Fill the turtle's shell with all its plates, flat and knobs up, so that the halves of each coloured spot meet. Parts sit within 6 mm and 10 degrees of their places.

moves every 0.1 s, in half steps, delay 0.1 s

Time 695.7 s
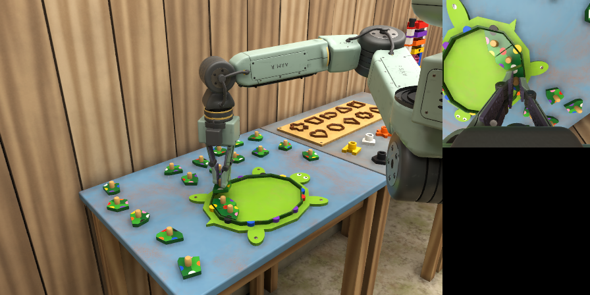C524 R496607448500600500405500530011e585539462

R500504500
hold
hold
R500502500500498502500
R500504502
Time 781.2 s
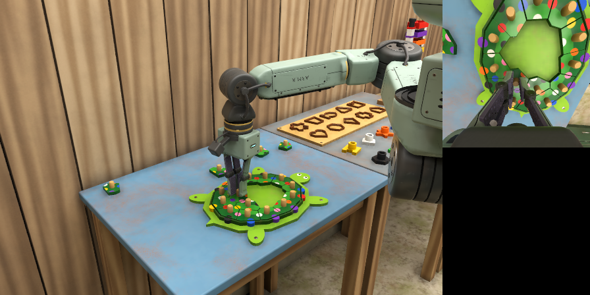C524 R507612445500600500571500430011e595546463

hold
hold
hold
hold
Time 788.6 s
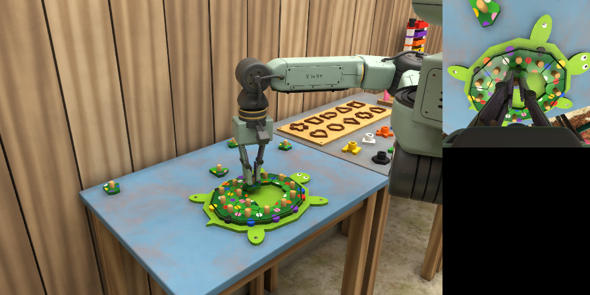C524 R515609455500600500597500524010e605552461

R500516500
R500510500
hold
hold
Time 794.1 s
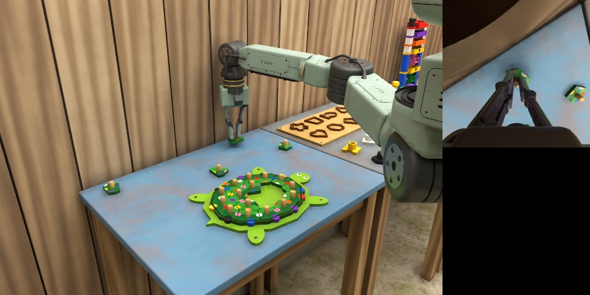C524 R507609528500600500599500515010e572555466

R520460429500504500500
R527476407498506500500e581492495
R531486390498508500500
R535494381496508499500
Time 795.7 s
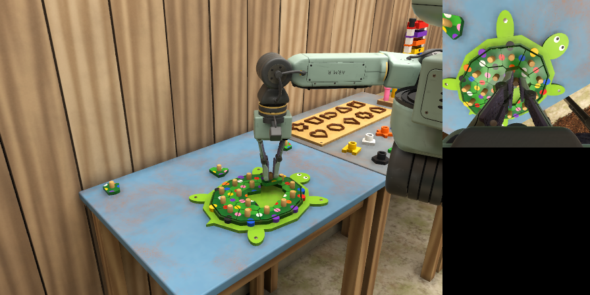C524 R527607455500600500600500497010e617550456

hold
hold
hold
R500500500500502500500
R500504500
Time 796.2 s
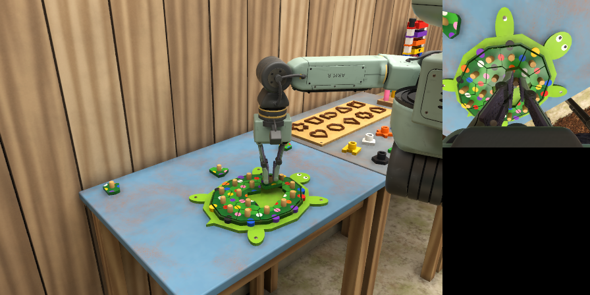C524 R526608455500600500600500497010e617551456

R500510500
R500514500
R500516500
R500516500
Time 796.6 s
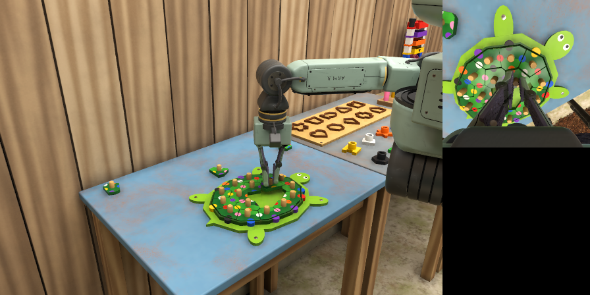C524 R527611455500600500600500497010e617552456

R500512500
R500504500
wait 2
R500502500500500500512
hold
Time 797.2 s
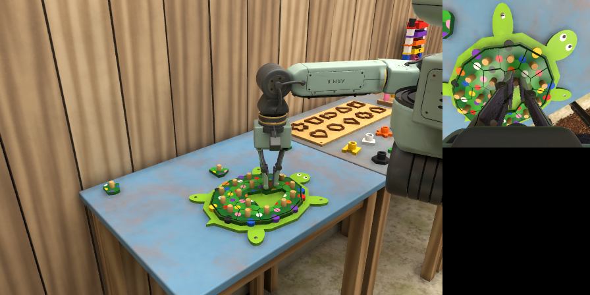C524 R527612455500600500600500497010e617553456

hold
hold
hold
hold
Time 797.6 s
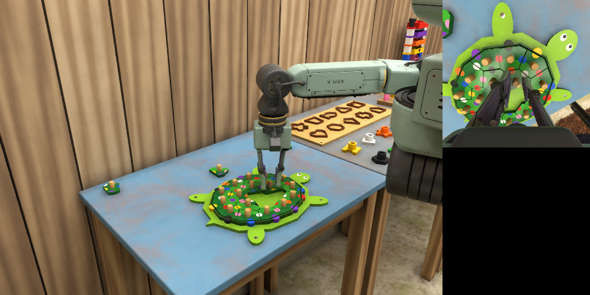C524 R527612455500600500600500497023e617553456

R500490500
R500476500
R493468506500498500500
R479474517500492500500
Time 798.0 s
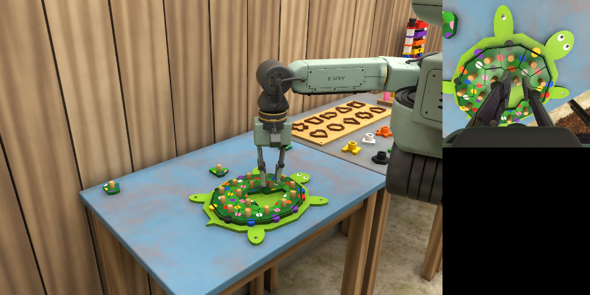C524 R526609455500600500600500497023e617552456

R459484535500480498500
R435490555500470498500
R416494571500460500500
R401498583500452502500
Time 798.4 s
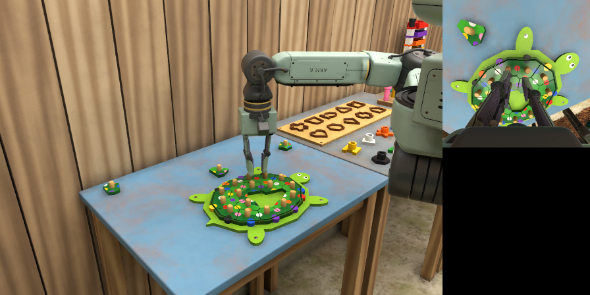C524 R517606463500600499599500512023e609551459

R403502583502452501500
R418506569502460500500
R440508549502472501500
R461510534502482501500
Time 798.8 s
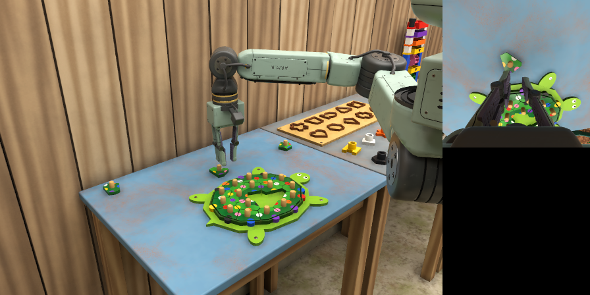C524 R499606479501600499591500542023e589552465

R480512519502490501500
R492512508
R498510500
hold
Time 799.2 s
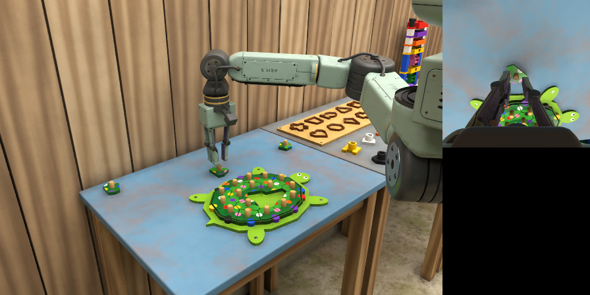C524 R495609482500600500588500547023e583554466

R500500500
hold
hold
R500514502
R500526502
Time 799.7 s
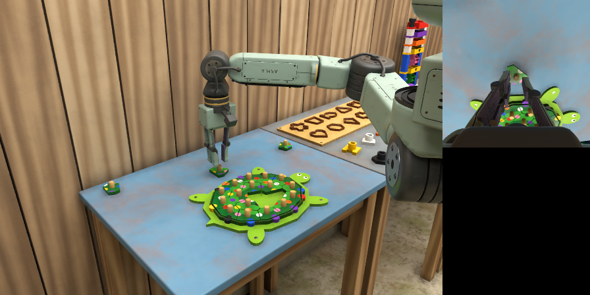C524 R495609482500600500588500547023e583554466

R500528502
R500520500
R500510500
hold
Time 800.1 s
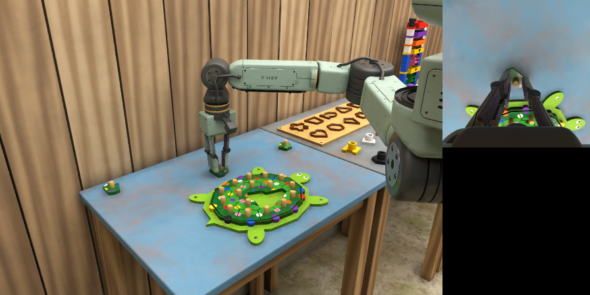C524 R495614482500600500588500547023e583556466

hold
R500500500500500500485
hold
hold
hold
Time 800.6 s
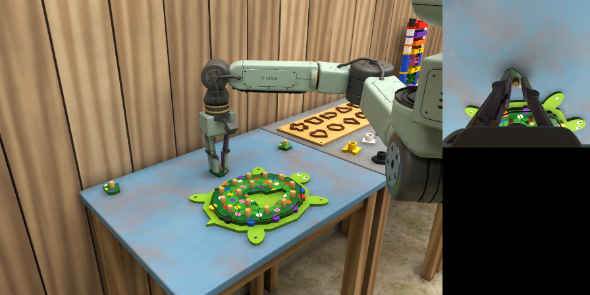C524 R495614482500600500588500547016e583556466

hold
hold
R500500500500500500496
hold
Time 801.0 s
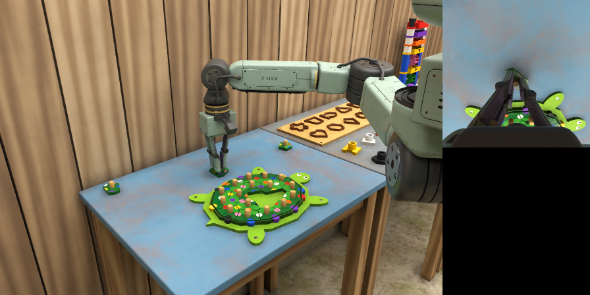C524 R495614482500600500588500547011e583557466

R500496500
R500484500
R501470498
R508458492500510500500
R517452484500524500500
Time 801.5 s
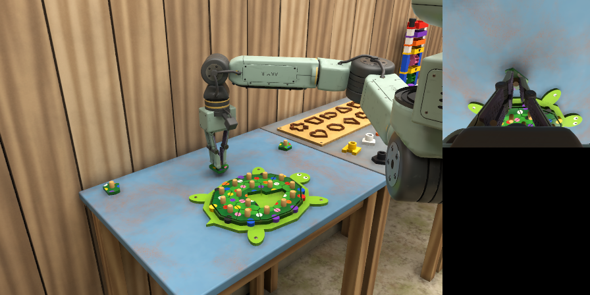C524 R495610482500600500588500547011e584555466

R528456473500542500500
R540468460498558500500
R549480449498574500500
R554490444498582500500
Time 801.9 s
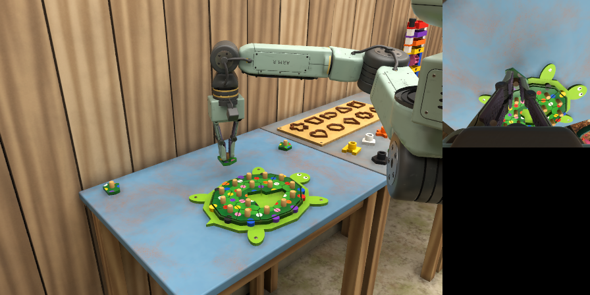C524 R501602475499600501599500515011e590550464

R558496441498588499500
R559498438498590499500e557482480
R557500439498588499500e555482479
R558502441500588500500e556478474
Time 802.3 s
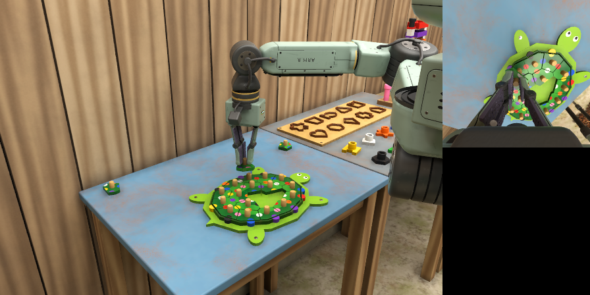C524 R513601463500600500589500454011e602545461

R558506441500586500500
R556508441498586500500
R548508451498574500500
R538510462498558500500
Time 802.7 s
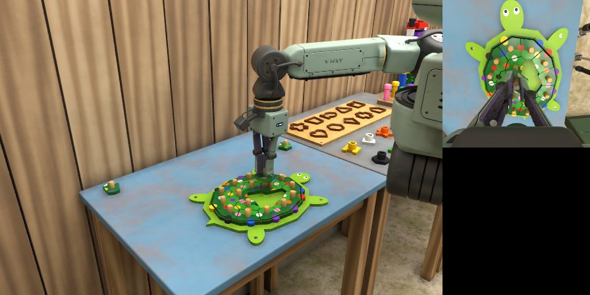C524 R525602451500600501546501411011e614540455

R525518474498538499500
R515528484498524499500
R506528492
R503520497500504500500
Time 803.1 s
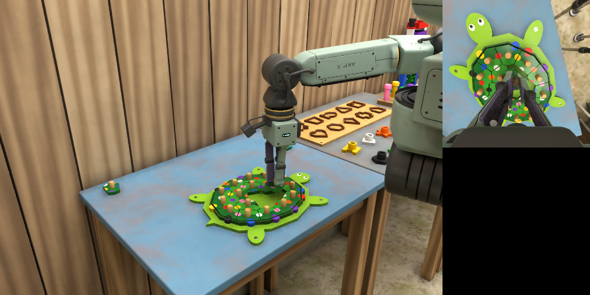C524 R530607446500600500523500403011e619539451

R500510500
hold
hold
hold
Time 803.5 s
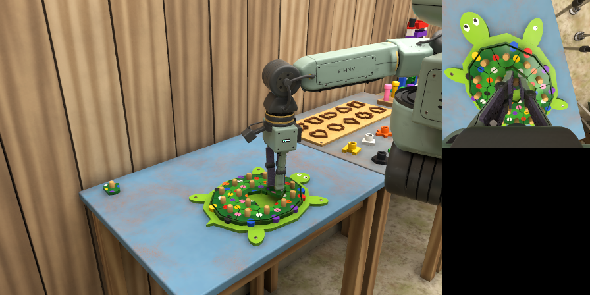C524 R530608446500600500522500402011e619540452

hold
R500502502
R500510502
R500516500
R500518500
R500516500
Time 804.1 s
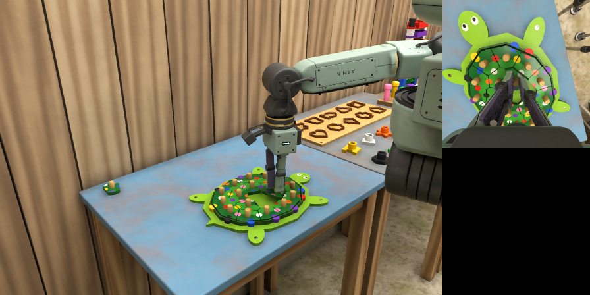C524 R530611446500600500522500402011e619540452

R500510500
hold
hold
R500502500500500500512
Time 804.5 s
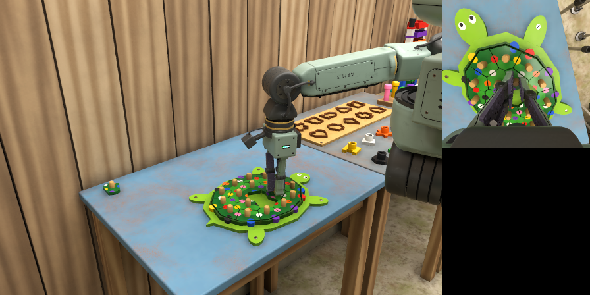C524 R530612446500600500522500402011e619541452

hold
hold
hold
hold
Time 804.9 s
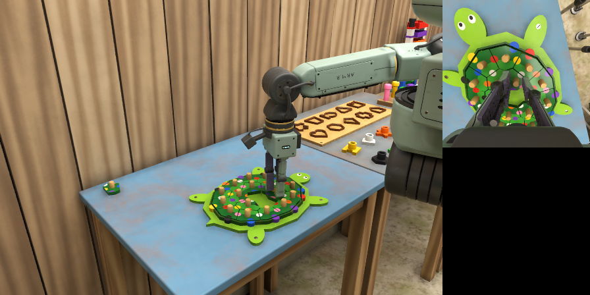C524 R530612446500600500522500402023e619541452

hold
R500490500
R500474500
R502468508500498500500
R505476521500496500500
